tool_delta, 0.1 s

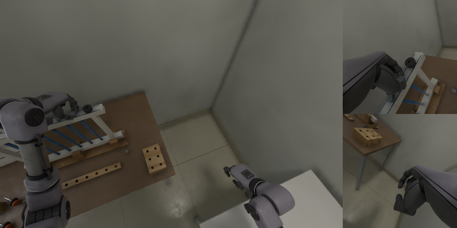R 276 747 92, 0 100 0, -45 0 89, 7, tips 16 31 108, 22 62 110, 5 44 74, -11 40 66, -27 38 59. L -376 495 290, 0 100 4, -16 4 -99, 15, tips 16 -32 124, 22 -62 126, 5 -63 125, -12 -43 56, -28 -40 51. Base. Head -6 60. Camera 854, 0 87 50, 100 0 0

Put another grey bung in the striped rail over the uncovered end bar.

R500500500t500500500i499499500m500500499r500500500l500500500 L500498492498500500503t500502500i500498500m500500500r500500500l500500500 B500500500
